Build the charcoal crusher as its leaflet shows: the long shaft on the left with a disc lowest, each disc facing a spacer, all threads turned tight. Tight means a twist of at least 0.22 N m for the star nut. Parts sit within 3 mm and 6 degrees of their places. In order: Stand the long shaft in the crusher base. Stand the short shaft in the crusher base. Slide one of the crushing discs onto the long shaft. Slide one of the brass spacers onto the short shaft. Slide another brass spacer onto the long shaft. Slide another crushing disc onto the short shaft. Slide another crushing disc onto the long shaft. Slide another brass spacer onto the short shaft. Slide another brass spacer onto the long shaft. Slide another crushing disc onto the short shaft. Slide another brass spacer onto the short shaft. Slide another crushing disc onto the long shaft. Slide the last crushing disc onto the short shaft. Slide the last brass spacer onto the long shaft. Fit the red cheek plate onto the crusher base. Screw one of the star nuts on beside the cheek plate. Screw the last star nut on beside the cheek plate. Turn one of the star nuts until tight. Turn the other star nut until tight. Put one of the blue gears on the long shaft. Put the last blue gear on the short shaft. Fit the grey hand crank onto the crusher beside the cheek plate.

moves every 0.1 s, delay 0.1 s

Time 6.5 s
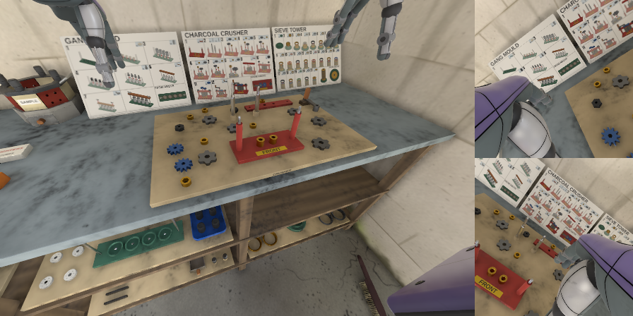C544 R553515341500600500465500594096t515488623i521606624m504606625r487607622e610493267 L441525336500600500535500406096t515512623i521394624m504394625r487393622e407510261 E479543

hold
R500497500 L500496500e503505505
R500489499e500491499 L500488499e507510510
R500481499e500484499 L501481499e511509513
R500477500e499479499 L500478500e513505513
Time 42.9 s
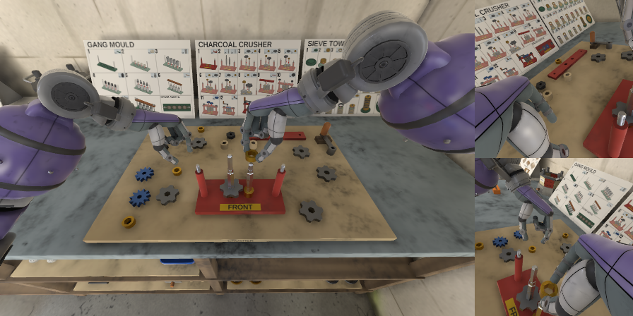C546 R508558311475594477434501576010t515530624i515565625m507544563r490542556e602541278 L463576328530594483449501414021t515478624i515428625m506457574r490460566e398569264 E500545

L481521509500492500500
L490511505
hold
hold
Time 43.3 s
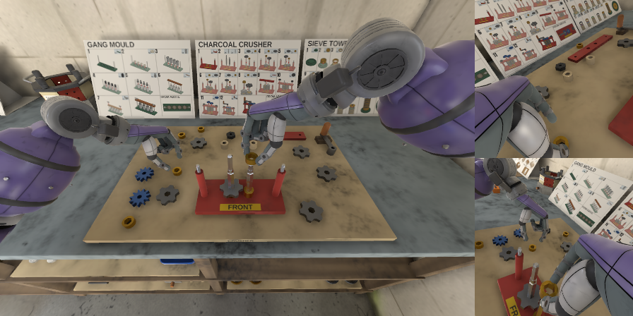C546 R508559311475594477435501576010t515530624i515565625m507544563r490542556e602542278 L454585332532594486459500409021t515478624i515428625m506457574r490460566e395571258 E500545

hold
hold
R500503501500501501500 L501512499499500501500
R500508501 L501523499t500498500i500503500
R500516500 L501523499t500492500i500508500
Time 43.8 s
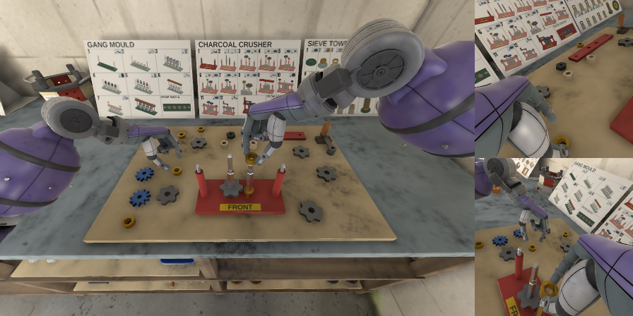C546 R508560311474594477435500576010t515530624i515565625m507544563r490542556e602542278 L455587332531594486459500409021t515478624i515428625m506457574r490460566e395572258 E500545

R500521500500500501500 L500516500t500489500i500511500
R500519500 L500508500t500499500i500502499
R500517500 Lt500496499i500505498m500500499r500499499
R500519500 L500501500t500491497i501509497m500500497r500500497
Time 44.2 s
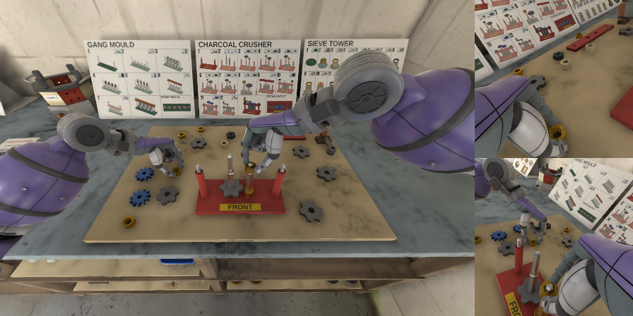C546 R508567312473594477435500576010t515530624i515565625m507544563r490542556e603546276 L455594332531594485459499409012t515473624i515435626m506457574r490460566e396574256 E500545

R500524500 Lt501489497i501511497
R500529499 Lm500500497r500500497
R500529500e502510494 L500498500t501490498m500500497r500500497
R500524500e502507495 L500491500m500500497r500500497
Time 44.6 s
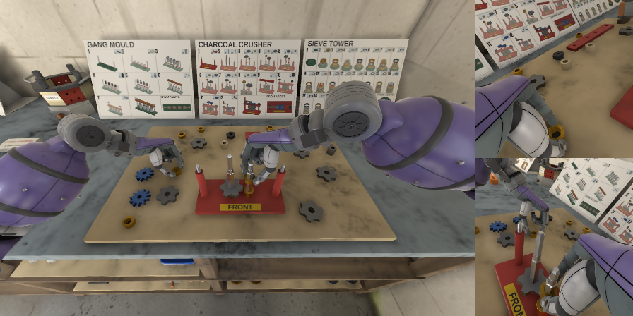C546 R508578311473594477435500576010t515530624i515565625m507544563r490542556e603551273 L455594332531594486459499409010t515472624i515436625m506456571r490460563e396574256 E500545

R500518500 L500484500m500500497r500500497
R500510500 L500481500
L500484500m500500497r500499497
L500491500
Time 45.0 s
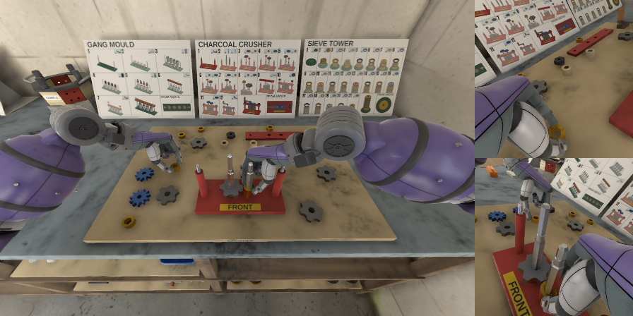C546 R508586311473594477435500576010t515530624i515565625m507544563r490542556e604554272 L455589332531594486459499409010t515472624i515436625m506456568r490460559e395572257 E500545

L500497500m500500497
Lm500499497r500499499
hold
Rt500508498i501492498m500501500r500501500 L501499500
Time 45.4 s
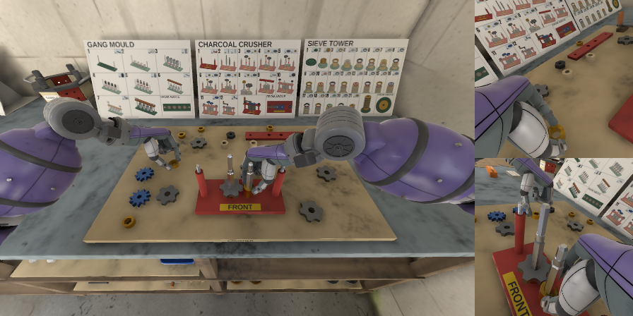C546 R508586311473594477435500576010t515530624i515565625m507544563r490542556e604554272 L455586332531594486459499409010t515472624i515436625m506456564r490459557e395571258 E500545

Rt500503499i500497499r500501500 L505493498500502500500r500499499
R500499500t500499500i500501500m500499500r500499500 L510485495500503500500
Rt500499500i500501500m500499500r500499500 L518479491500505500500
R500497500t500498500i500502500 L524475488500506500500
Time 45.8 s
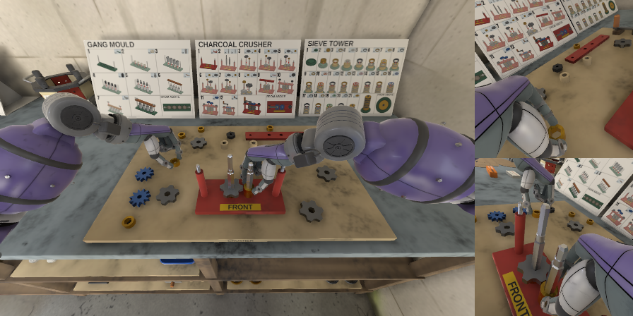C546 R508586311473594477435500576012t515529624i515566625m507545563r490543556e604553272 L457583331531594485457499410011t515472624i515436625m506455563r490457556e396571260 E500545

R500487500t500498500i500502500 L527474486500507500500
R500474500t500498500i500502500 L528474486500507500500
R500462500t500497500i500502500m500500504r500499503 L529474486500507500500
R501454500t500496500i500503500m500500506r500499505 L529474486500507500500
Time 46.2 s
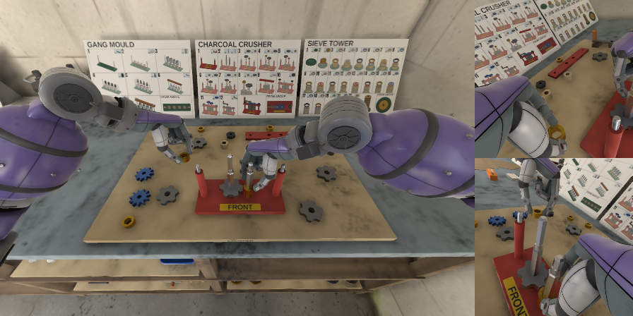C546 R508580311473594477435500576015t515526624i515568625m507544563r490542556e604551273 L468572325529594482448500414011t515472624i515436625m506455563r490457556e400568267 E500545

R507452498500497500500t500491500i500508500m500499507r500499505 L529475485500507500500
R516456495500494500500t500489500i500510500m499500506r500499506 L529475485500507500500
R529467492500492499500i500508500m499500505r500499505 L529475486499507499500
R539478489500491499500e522486477 L530475486500507499500
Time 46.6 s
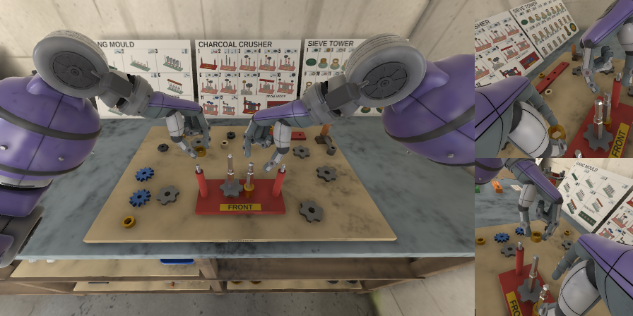C546 R512560310474594477432499573026t515518624i515576625m507543571r490541562e605543275 L481561319526594480440500420011t515472624i515436625m506455563r490457556e407564277 E500545

R545489487499491500500 L530479485500506500500
R546499486499491500500r500500501 L527484486500506500500
R544512487500491500500 L520495490500505499500
R540524488500491500500t500500501 L511505495
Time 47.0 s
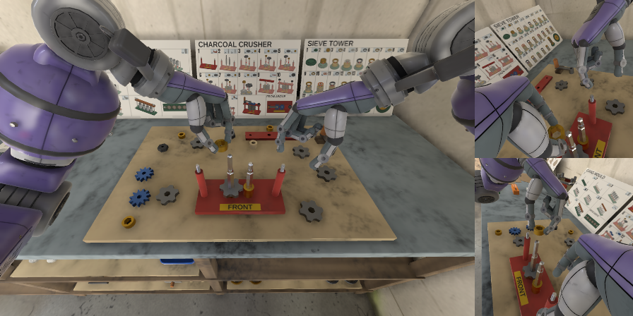C546 R530554305478594473423500564033t515514624i515580625m506543574r490540566e615539262 L493552312524594477432500426011t515472624i515436625m506455563r490457556e415559286 E500545

R530535491499491499500 L504506498500501500500
R520543494499491499500
R512548497500491500500
R507546498500492500500
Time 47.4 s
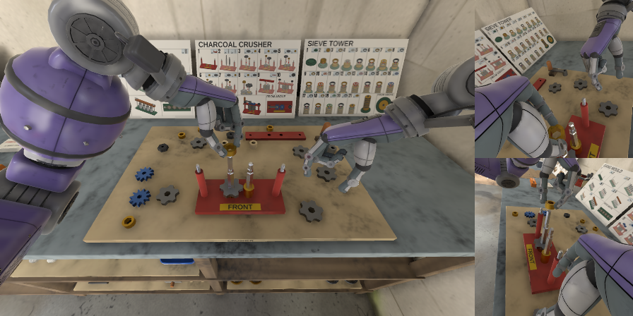C546 R544568301482594470415500553033t515513625i515580625m506543574r490540566e621541249 L496553311524594477430500428011t515472624i515436625m506455563r490457556e417560286 E500545

R503537499500494499500e499507500 L500500500t500489497
R500526500501495499500
R500513500
R500505500
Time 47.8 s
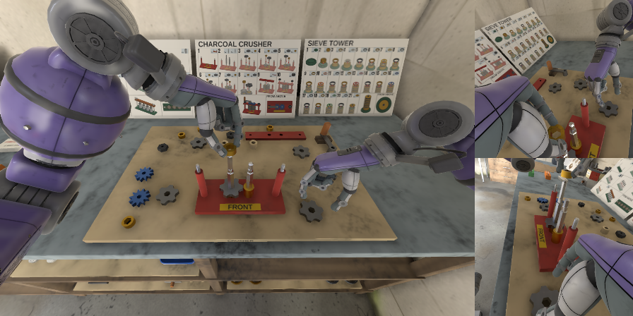C546 R546584300485594469410500544033t515514625i515580625m506543574r490540566e620544248 L496553311524594477430500428011t515471624i515436625m506455563r490457556e417560286 E500545

hold
hold
R500511501 L500503500498498500500
R500523501t500503500i500498501 L499508500498496500500
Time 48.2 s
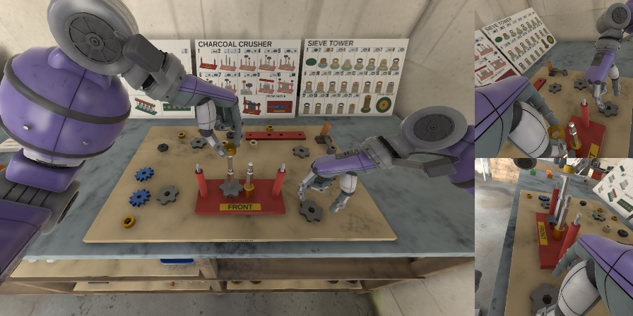C546 R546586300485594469410500544033t515514625i515580625m506543574r490540566e620545248 L496553311524594477430500428011t514471624i515436625m506455563r490457556e417560286 E500545

R500523500499500500500t500508500i500492501 L499516500499497500500
R500516500t500501500i500498500 L500522500
R500508500t500507499i500493499m500500499r500500499 L500525500
Rt501509498i501491498m500500497r500500497 L500525500
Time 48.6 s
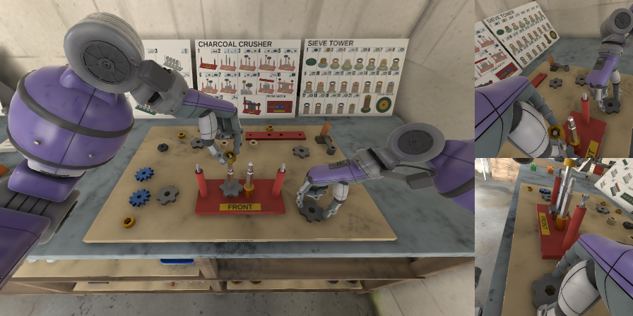C546 R546594300485594468410500544026t515518625i515576626m506543574r490540566e620547248 L496559311525594476433499426011t514471624i515436625m506455563r490457556e416564283 E500545

Rt500512498i501488498 L500521500
Rm500500497r500500497 L500516500
Rt500511498i501487498m500500497r500500497 L500516500
R500501499m500500497 L500520501
